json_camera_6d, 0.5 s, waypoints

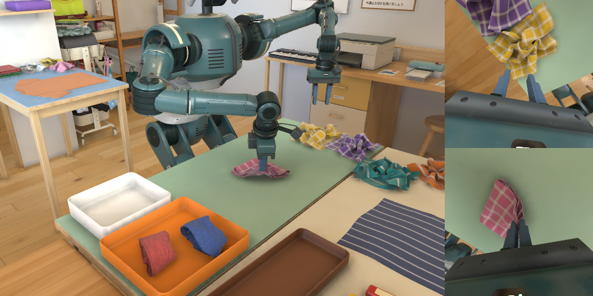R 117 52 1096, 1 77 64, 2 64 -77, 5. L 364 -174 1391, 0 91 42, -100 1 -2, 35. Base. Camera 565, -1 -91 -42
{"right": {"position": [0.117, 0.052, 1.096], "rotation": [1.000, -0.017, 0.011, 0.019, 0.643, -0.765], "gripper": 0.005}, "left": {"position": [0.364, -0.174, 1.391], "rotation": [0.019, 0.424, -0.905, -1.000, 0.008, -0.018], "gripper": 0.035}, "base": [0.000, 0.000, 0.000]}

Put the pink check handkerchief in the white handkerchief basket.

{"right": {"position": [0.087, -0.053, 1.056], "rotation": [1.000, -0.011, 0.012, 0.016, 0.650, -0.760], "gripper": 0.007}, "left": {"position": [0.364, -0.174, 1.391], "rotation": [0.019, 0.424, -0.905, -1.000, 0.009, -0.017], "gripper": 0.035}, "base": [0.000, 0.000, 0.000]}
